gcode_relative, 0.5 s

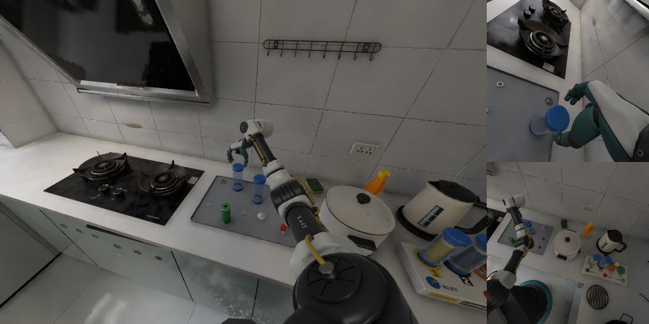R 563 -540 979, 0 0 -100, 97 23 0, 63, tips 15 8 124, 24 85 125, 6 86 125, -10 40 66, -22 39 59. Base. Head -45 34. Camera 73 -69 1465, 56 -59 -58, -71 -71 2

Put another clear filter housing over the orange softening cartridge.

G91 G1 X-1.6 Y1.6 Z-31.6 A0.0 B0.0 C0.0 S62.7
